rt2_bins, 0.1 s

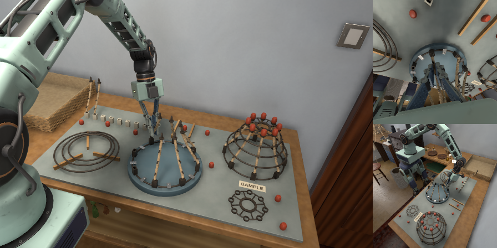R 564 -71 113, -23 -23 -94, 71 -70 0, 7. Base. Camera -164 -320 686, 81 15 -57, 23 -97 8

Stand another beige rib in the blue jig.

0 128 128 126 128 128 128 255 128 128 128
